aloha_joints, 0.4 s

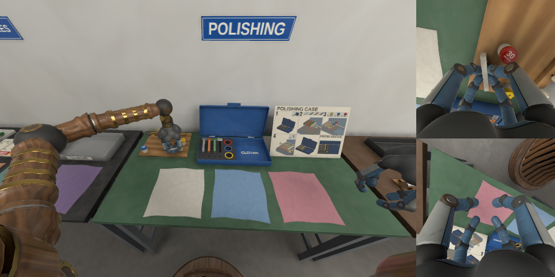R joints 107 90 -68 133 105 -105 -42, 359 -530 1079, 0 0 -100, 34 94 0, 50, tips 0 -35 179, 34 0 179, 0 34 179, -34 0 179. L joints 47 88 -95 98 87 -85 -66, 708 237 887, 0 0 -100, 47 88 0, 14, tips 0 16 178, 17 -4 178, 2 -17 177, -15 4 177. Torso joints 247. Base. Camera 119 2 1499, 75 3 -66, 4 -100 0
[0.813, 1.535, -1.652, 1.713, 1.525, -1.490, -1.155, 0.07, 0.000, 0.016, 0.178, 0.017, -0.004, 0.178, 0.002, -0.017, 0.177, -0.015, 0.004, 0.177, 1.864, 1.579, -1.192, 2.319, 1.838, -1.837, -0.730, 0.25, 0.000, -0.035, 0.179, 0.034, 0.000, 0.179, 0.000, 0.034, 0.179, -0.034, 0.000, 0.179, 0.247, 0.000, 0.000, 0.000]

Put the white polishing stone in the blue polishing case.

[0.814, 1.558, -1.643, 1.717, 1.548, -1.496, -1.154, 0.00, 0.000, 0.005, 0.172, -0.002, 0.007, 0.167, -0.001, -0.001, 0.168, -0.002, -0.005, 0.169, 1.865, 1.577, -1.194, 2.320, 1.835, -1.837, -0.730, 0.25, 0.000, -0.035, 0.179, 0.034, 0.000, 0.179, 0.000, 0.034, 0.179, -0.034, 0.000, 0.179, 0.248, 0.000, 0.000, 0.000]
